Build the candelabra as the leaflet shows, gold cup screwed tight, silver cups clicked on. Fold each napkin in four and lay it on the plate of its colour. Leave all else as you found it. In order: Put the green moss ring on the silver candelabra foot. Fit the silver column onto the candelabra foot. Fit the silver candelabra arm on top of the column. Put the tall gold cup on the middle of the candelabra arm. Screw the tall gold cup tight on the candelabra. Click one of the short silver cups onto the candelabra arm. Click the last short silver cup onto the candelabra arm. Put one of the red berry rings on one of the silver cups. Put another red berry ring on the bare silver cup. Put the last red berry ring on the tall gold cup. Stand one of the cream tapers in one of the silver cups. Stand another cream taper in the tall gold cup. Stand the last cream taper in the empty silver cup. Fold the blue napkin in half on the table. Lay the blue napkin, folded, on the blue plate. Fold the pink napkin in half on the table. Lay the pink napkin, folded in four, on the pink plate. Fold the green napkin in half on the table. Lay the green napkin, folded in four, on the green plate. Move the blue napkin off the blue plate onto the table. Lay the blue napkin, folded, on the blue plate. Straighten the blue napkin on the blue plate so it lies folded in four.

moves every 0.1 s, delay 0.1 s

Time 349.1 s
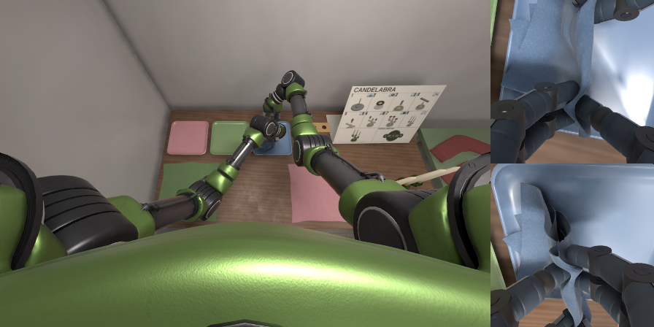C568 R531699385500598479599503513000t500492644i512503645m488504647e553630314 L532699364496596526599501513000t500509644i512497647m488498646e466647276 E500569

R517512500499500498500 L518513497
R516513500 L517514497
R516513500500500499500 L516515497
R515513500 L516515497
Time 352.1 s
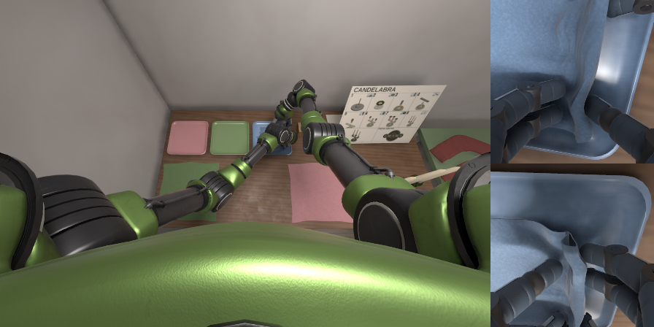C568 R547712386502598478599501513021t500480645i512518646m488518646e559623321 L548712364498597525599499513020t500519645i512483646m488482646e475642283 E500569

R506499498t500498500i500502500m500502500 L506499499t500502500i500497500m500498500
R505499498t500501500 L505500499i500501500
R504499498 L504500499t500497499i500502500m500502500
Rt500501500 Lt500493498i500505499m500505499
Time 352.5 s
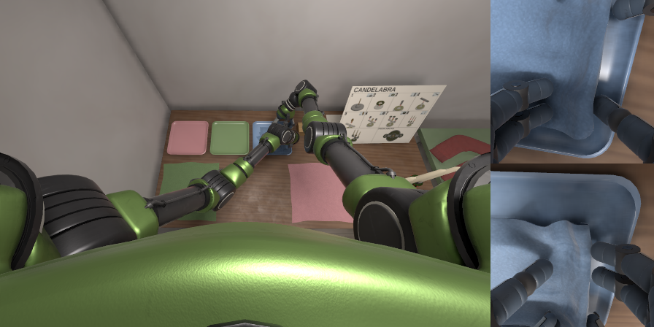C568 R549712386502598478599501513030t500476646i512523647m488523647e560622321 L550712364498597525599499513030t500524645i512477646m488477646e477641283 E500569

Lt500489497i500507498m500508498
Lt500492498m500506499
Lt500497500i500503500m500503500
hold
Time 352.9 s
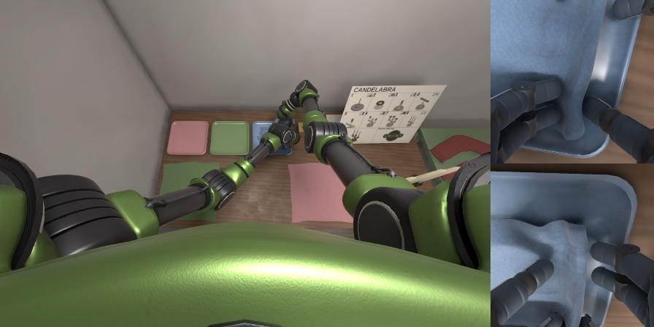C568 R550712386502598478599501513030t500476646i512523647m488523647e561622321 L551712364498597525599498513014t500514643i512483645m488484645e477641284 E500569

Lt500502501
Lt500501501m500499501
R499498498 Lt500501501i500499501
R499497497 L498498498t500502501
R498497497 Lt500501501
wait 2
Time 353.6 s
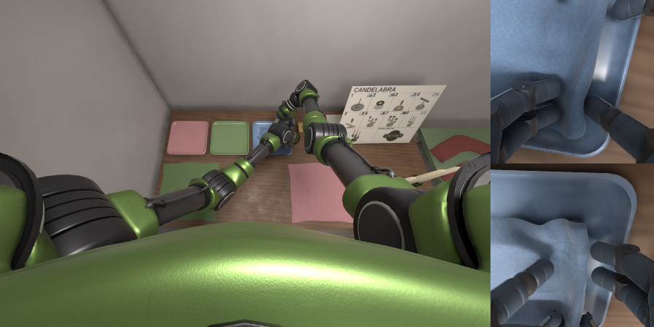C568 R550712386502598478599501513030t500476646i512523647m488523647e561623321 L550712363498597525599498513018t500517645i512482646m488483646e477641283 E500569

hold
R502497498t500497500i500503500m500503500 L502498499
R505495498t500495500i500505500m500505500 L504495498t500502500i500498500m500498500
R510491498 L507488495t500507500i500494500m500494500
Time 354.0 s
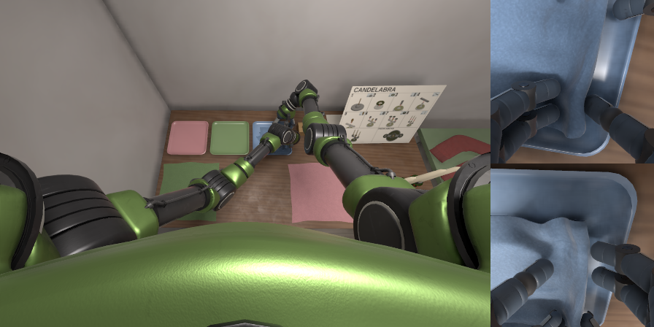C568 R550711386502598478599501513032t500475646i512524647m488524647e561623320 L551712363498597525599498513018t500517645i512482646m488483646e477641283 E500569

R513486498 L507481492t500511500i500491500m500490500
R512479498 L504474489i500492500
R510473497 L498470485t500506500
R509471493 L490472480498501500500
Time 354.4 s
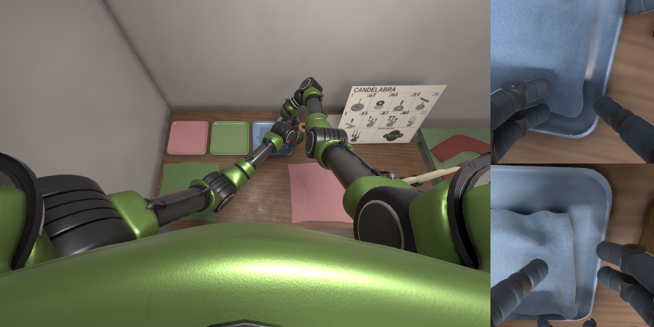C568 R554707386502598478599501513039t500471646i512528647m488528647e562625318 L553706361498597526599498513037t500527645i512474647m488474646e477642282 E500569

R509473487 L483477475495502500500
R509480479502503500500 L478484472494503501500
R508487473503506499500 L476488471493503501500
R508492469504508499500 L476489470493503501500
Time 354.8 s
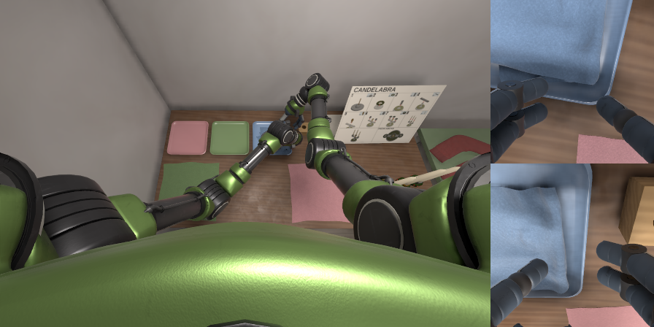C568 R557699382501598480599501512040t500471646i512528647m488528647e563632312 L548699353499598521599499511039t500529645i512472647m488473646e473645277 E500569

R508494467504508499500 L475490469493503501500
R508494466504508499500 L475490469493503501500
R507495466504507499500 L475491470493503501500
R508495466504507499500 L475490470493503500500
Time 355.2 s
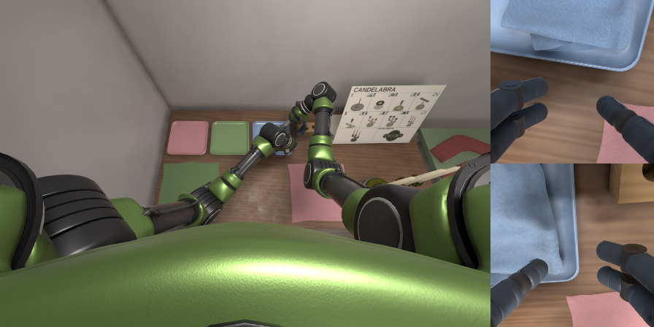C568 R560697372501599484600500503040t500471646i512528647m488528647e563641297 L540695343499599514600500508039t500529645i512472647m488472646e466649271 E500569

R508495466504507499500 L475491470493503500500
R508495466504507499500 L476492468492503501500
R508495466504507499500 L478493467492504501500
R508495466503507499500 L481494465493504501500
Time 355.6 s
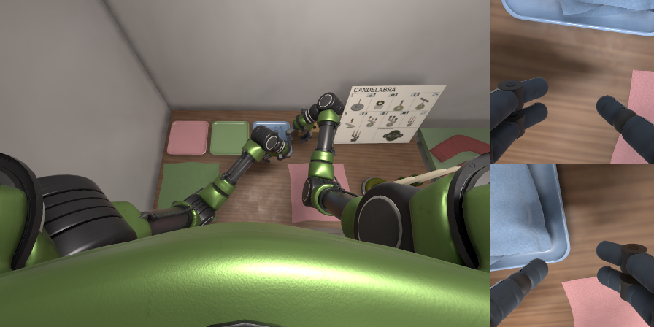C568 R563696361501599489600499495040t500471646i512528647m488528647e563648284 L533693333499600506600501504040t500529645i512472647m488472646e460651266 E500569

R508495467503507499500 L483496464495505501500
R508495467504507499500 L486498462497505501500
R507495467504507499500 L489499461499505500500
R508496466504507499500 L492501460499505500500
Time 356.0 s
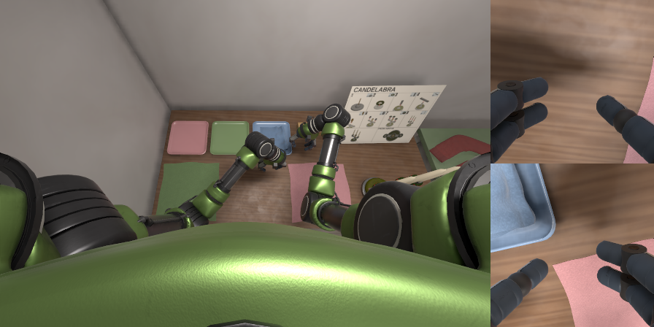C568 R566694351501600494599498487040t500471646i512528647m488528647e561651271 L528692321498600501600502499039t500529645i512472647m488472646e455653259 E500569

R507496467504507499500 L494502460499505500500
R507496469503507499500 L497504460499505500500
R506496473503506499500 L498505460500506500500
R505497479 L499505460500506500500
